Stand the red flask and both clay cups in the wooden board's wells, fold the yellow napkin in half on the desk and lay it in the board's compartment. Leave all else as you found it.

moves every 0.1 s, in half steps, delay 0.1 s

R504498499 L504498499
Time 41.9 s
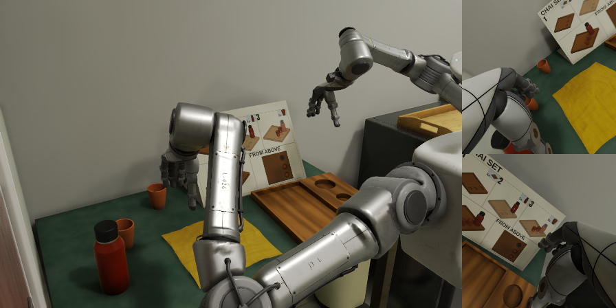C524 R570606562500600500455500590104t509490633i525612635m507613635r489613631e659575574 L469615460500600500545500410104t509510633i525388635m507387635r489387631e497621372

R502496500 L504494499
R502488500e498492500 L502488500e498490500
R504478497e498482500 L502478500e500480500
R504470497e498472500 L504468499e500470500
R504462499e498464500 L504460497e500462500
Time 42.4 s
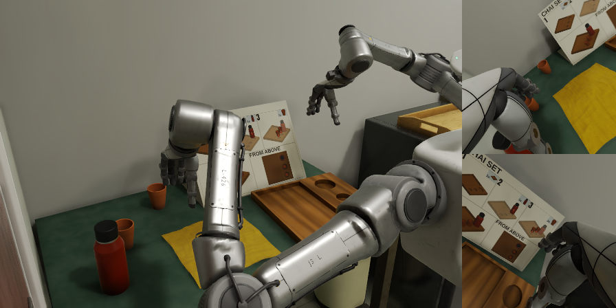C524 R570604562500600500455500590104t509490633i525612635m507613635r489613631e659573574 L469613460500600500545500410104t509510633i525388635m507387635r489387631e497619372

R502454500e498458498 L504452497e498456500
R502448500e498456498 L502448500e496452503
R504450499e498458498 L502450500e496454503
R504456499e498460500 L502456500e498458502
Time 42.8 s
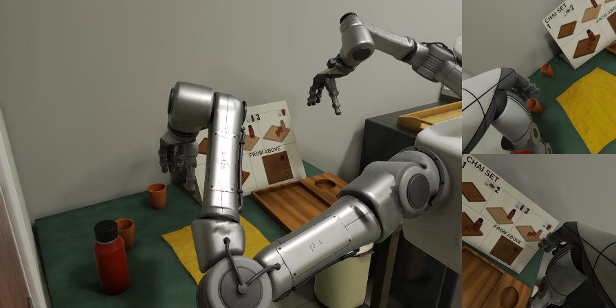C524 R570595562500600500455500590104t509490633i525612635m507613635r489613631e659564574 L469604460500600500545500410104t509510633i525388635m507387635r489387631e497610372

R504458499e498460500 L504456499e500458500
R502456498e498458500 L504454499e500456500
R504454497e498458500 L504454497e500456500
R504454499e498458500 L504454497e500456500
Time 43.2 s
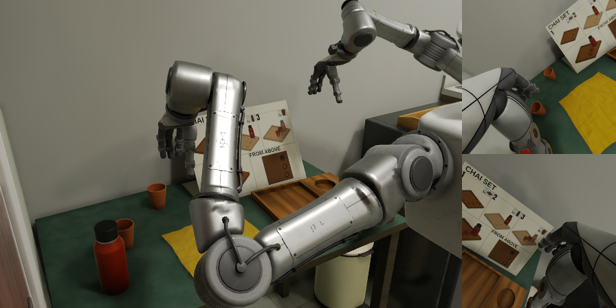C524 R570586562500600500455500590104t509490633i525612635m507613635r489613631e659555574 L469594460500600500545500410104t509510633i525388635m507387635r489387631e497601372

R504454499e498456500 L504452499e498454500
R502456500e498458500 L504454499e500454500
R502454500e498458500 L502454500e500456500
R504454499e498456500 L502454500e498454500
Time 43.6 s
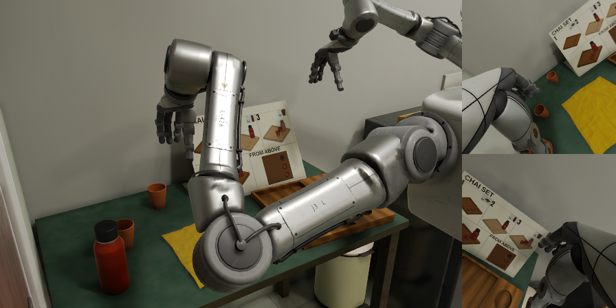C524 R570576562500600500455500590104t509490633i525612635m507613635r489613631e659546574 L470585460500600500545500410104t509510633i525388635m507387635r489387631e497591372

R504456499e498458500 L504456499e500456500
R504456497e498458500 L504454499e500456500
R504454497e496458501 L504454499e500456500
R504450499e498454498 L504450497e498452500
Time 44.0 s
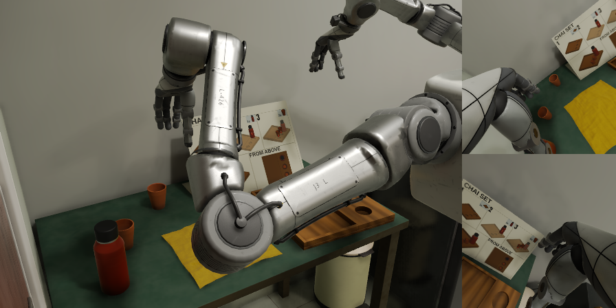C524 R570567562500600500455500590104t509490633i525612635m507613635r489613631e659537574 L469576460500600500545500410104t509510633i525388635m507387635r489387631e497582372

R504456499e498458498 L504454497e498456500
R504462499e498464500 L504460499e498462502
R502460500e496462501 L502460500e498460502
R502456500e496460501 L502456500e500456500
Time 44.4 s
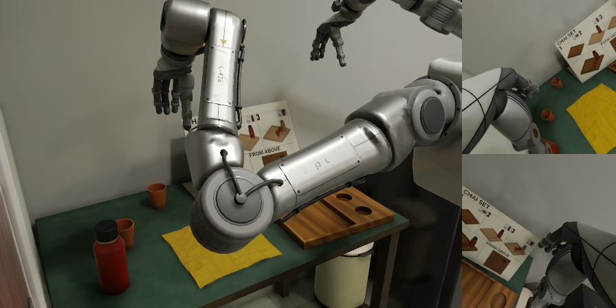C524 R571558562500600500455500590104t509490633i525612635m507613635r489613631e659528574 L470567460500600500545500410104t509510633i525388635m507387635r489387631e497573372

R504452497e496456501 L504452499e500452500
R504452497e498456500 L506452499e500454500
R504456499e498458500 L504454497e500456500
R504464499e498462500 L504462497e502460500
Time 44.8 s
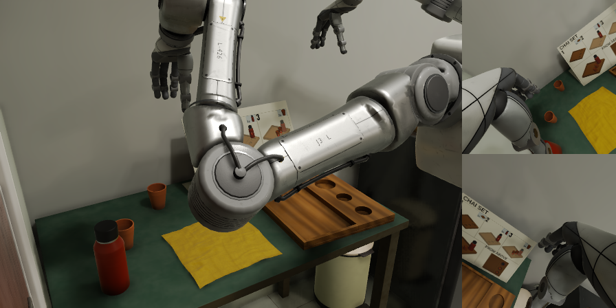C524 R570549562500600500455500590104t509490633i525612635m507613635r489613631e659518574 L469558460500600500545500410104t509510633i525388635m507387635r489387631e497564372

R504472499e498470502 L504470499e502468498
R504480499e498480500 L504480499e500478502
Le500490500
hold
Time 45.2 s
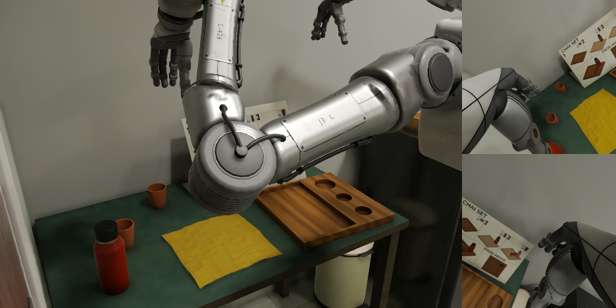C524 R570543562500600500455500590104t509490633i525612635m507613635r489613631e659512574 L470552460500600500545500410104t509510633i525388635m507387635r489387631e498558372

hold
L492512500500504500500t500499500i500501500m500501500r500501500
L478532500500506500500t501495501i500505501m500505500r500505500
L461554499500510500500t501494501i500505501m500508500r500508500
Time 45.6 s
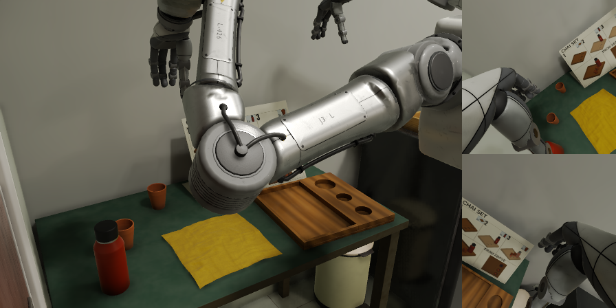C524 R570543562500600500455500590104t509490633i525612635m507613635r489613631e659512574 L469553460500600500544500410104t509510633i525388635m507388635r489387631e498558372

L449570498500514502500t501494500i500506500m500505500r500505500
L440580495500514502500m500505500r500505500
L438584496500514502500t501497500i500503500m500504500r500504500
L438584496500514502500t500497500m500502500
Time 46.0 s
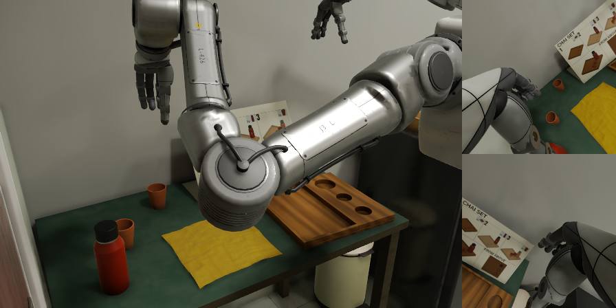C524 R570543562500600500455500590104t509490633i525612635m507613635r489613631e659511574 L458567460500600500535500407091t510502634i525396636m506394635r489394631e500565371

L438584494500514502500t500487501i500507501m500504500
L437582492500514502500t500499500i500502500m500501500
L437584492500514502500t500493500i500503500m500503500
L439584492500514502500t499505499i500498499m500499500
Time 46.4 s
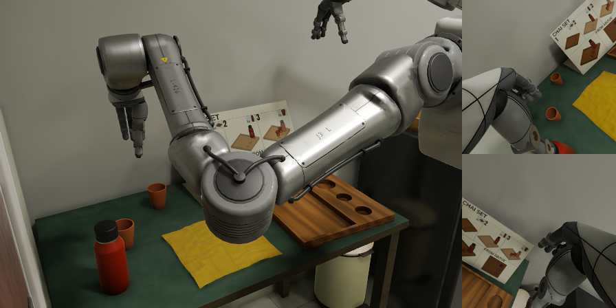C524 R570543562500600500455500590104t509490633i525612635m507613635r489613631e659511574 L444585459500600500525500403079t511494634i525400636m506399635r489397631e500570374

L439586492500516502500
L443586489500516502500
L445586488500516502500
L453584487500518502500t500501500
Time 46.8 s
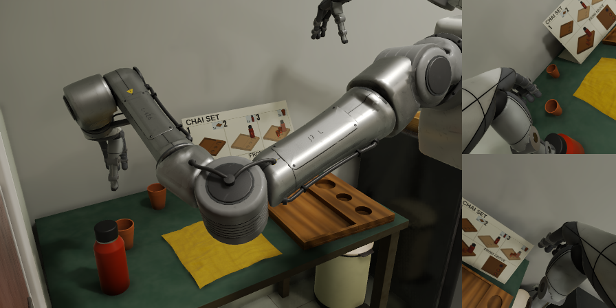C524 R570543562500600500455500590104t509490633i525612635m507613635r489613631e660511574 L431604457500600500514500401084t511499634i525399635m506398635r489397631e498574380

L461580487500520502500
L475564489500518502500
L488544492500514502500
L499520494
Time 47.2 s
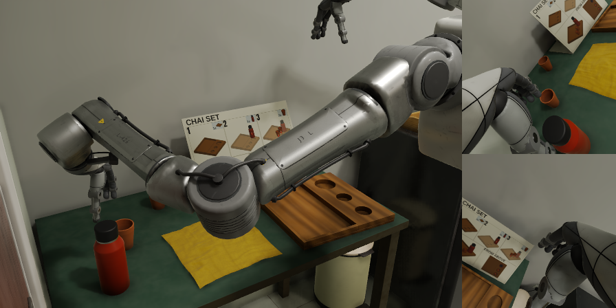C524 R570543562500600500455500590104t509490633i525612635m507613635r489613631e660511574 L422621455500600500501500400085t510500634i525398635m506398635r489397631e495578388

hold
hold
hold
hold
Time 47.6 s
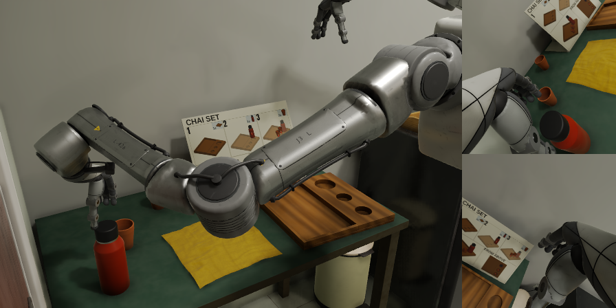C524 R571543562500600500455500590104t509490633i525612635m507613635r489613631e660511574 L421624454500600500498500400085t510500634i525398635m506398635r489397631e495579389

hold
L504496499
L506494499
hold
hold
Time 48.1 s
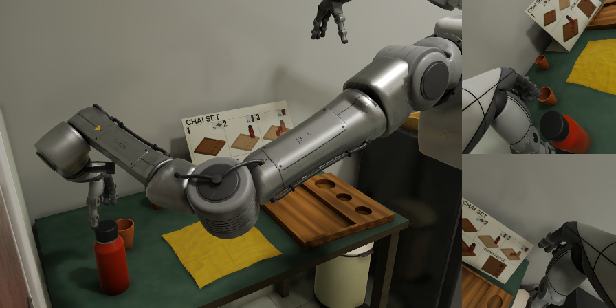C524 R570543562500600500455500590104t509490633i525612635m507613635r489613631e660511574 L422623454500600500498500400085t510500634i525398635m506398635r489397631e495579389

hold
L502514498t500497500i500502500m500502500r500502500
L504530497t501494500i500506500m500505500r500505500
L504540499t501491500i500509500m500509500r500509500
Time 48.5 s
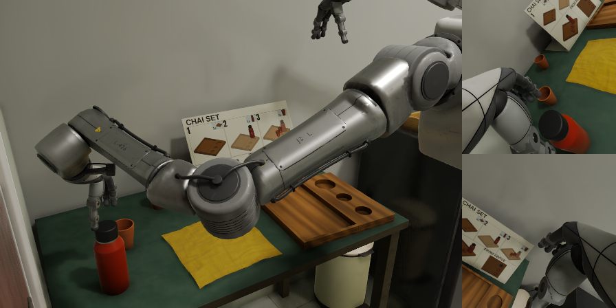C524 R570543562500600500455500590104t509490633i525612635m507613635r489613631e660511574 L422626454500600500498500400083t511498634i525399635m506399635r489398631e495579389

L504538499t502489500i500511500m500510500r500510500
L504536499t502489500i500511500m500511500r500511500
L504530497t502489500i500511500m500511500r500511500
L502516498t502490500i500511500m500511500r500511500
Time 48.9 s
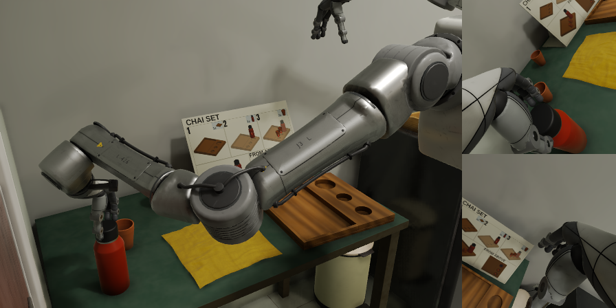C524 R570543562500600500455500590104t509490633i525612635m507613635r489613631e660511574 L422634454500600500498500400058t513486634i525413635m506411635r489411631e496583391

L502504500t501491500i500511500m500511500r500511500
Lt500502500i500501500m500504500
Lt500489499i499505499m500502499r500503500
Lt502475495i499511497m500505498
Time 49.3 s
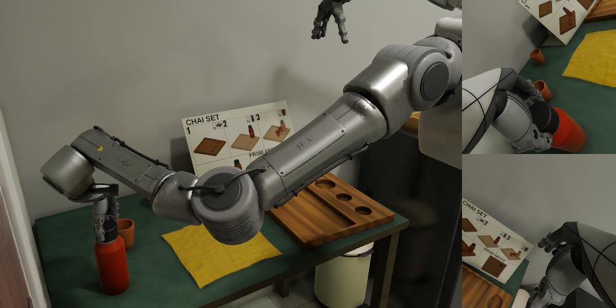C524 R571543562500600500455500590104t509490633i525612635m507613635r489613631e660511574 L422635454500600500498500400049t513484634i525419636m506418636r489423631e496584391

Lt503465491i499518496m500508497
Lt503467491m500509497
Lt503466491i498521496m500512497r500502500
Lt503467491i497521495
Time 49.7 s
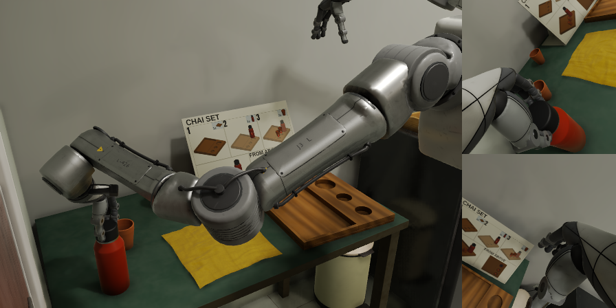C524 R570543562500600500455500590104t509490633i525612635m507613635r489613631e659511574 L421636454500600500498500400045t514480634i526419635m507418635r489423631e497584391

R504498499 Lt503467490r500502500
Lt503466490
L504496501t503466490
L507482505500504500500t503466490
L513468512500508500500t503466490
L528456529500512502500t503466490m500512497
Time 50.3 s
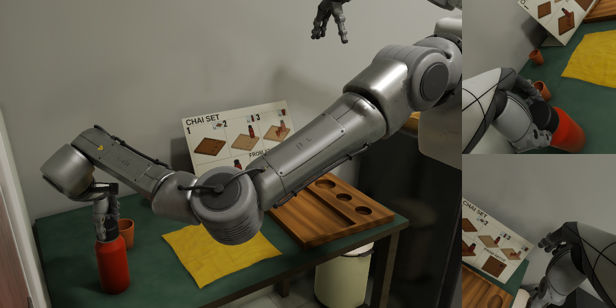C524 R570543562501600500455500590104t509490633i525612635m507613635r489613631e660511574 L422634455500600500496500400045t514480634i525419635m506418635r489425631e496584391

L549452543500514502500t503466490
L568456556502516500500t503466490
L582466563502516498500t503466490
L587474569500514498500t503466490
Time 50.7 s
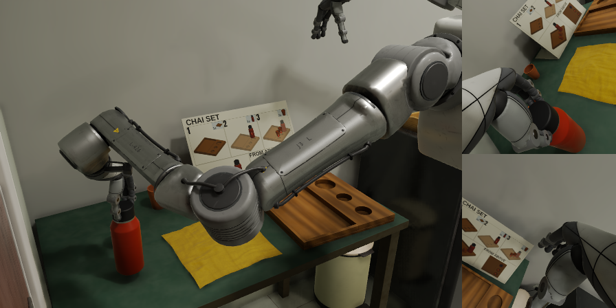C524 R571543562500600500455500590104t509490633i525612635m507613635r489613631e660511574 L432627465499600500486500401045t514480634i525419635m506418636r489425631e497583390

L589478570500512500500t503466490
L589480570502510500500t503466490
L591484570502510500500t503466490
L591484568502510500500t503466490
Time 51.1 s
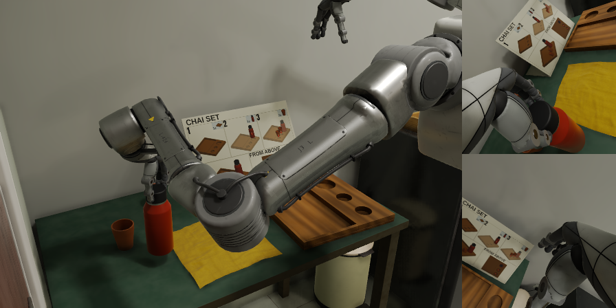C524 R570543562501600500455500590104t509490633i525612635m507613635r489613631e660511574 L451624479499600499478499403045t514480634i525419635m506418636r489425631e498586390

L591484568502510500500t503466490
L591486568502510498500t503466490
L591488568502508498500t503466490
L593490567502508500500t503466490
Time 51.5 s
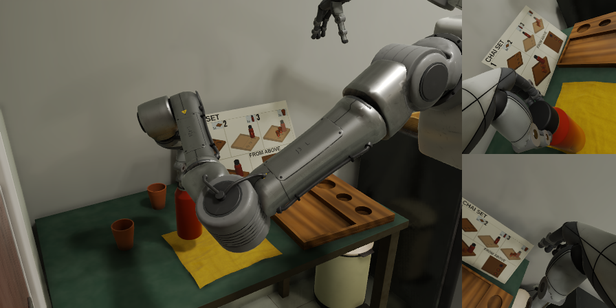C524 R570543562501600500455500590104t509490633i525612635m507613635r489613631e659511574 L469622494500600500471499404045t514480634i525419635m506418636r489425631e498589394

L593490567500508500500t503466490
L593490567500508500500t503466490e499528555
L590490566502508500500t503466490
L592492565502508500500t503466490
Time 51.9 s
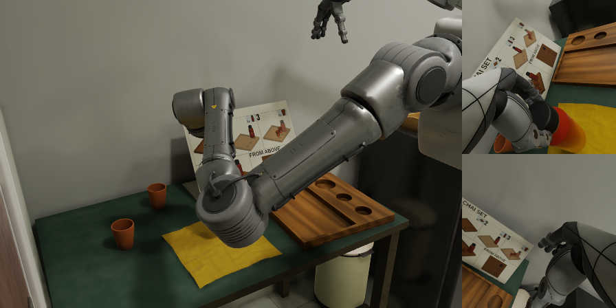C524 R570543562501600500455500590104t509490633i525612635m507613635r489613631e659511574 L488621508499600499465499406045t514480634i525419635m506418636r489425631e498593403

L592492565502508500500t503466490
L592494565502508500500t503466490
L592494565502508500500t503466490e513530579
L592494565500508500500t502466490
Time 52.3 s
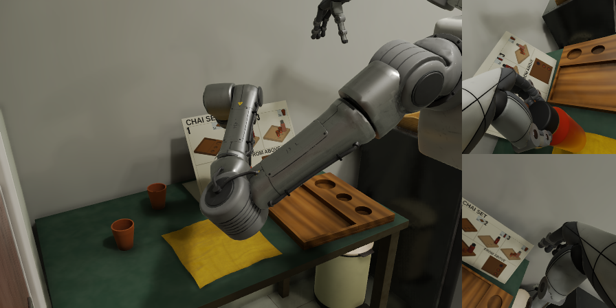C524 R570543562501600500455500590104t509490633i525612635m507613635r489613631e659511574 L507621522499600500460499408045t514480634i525419635m506418636r489425631e499599416

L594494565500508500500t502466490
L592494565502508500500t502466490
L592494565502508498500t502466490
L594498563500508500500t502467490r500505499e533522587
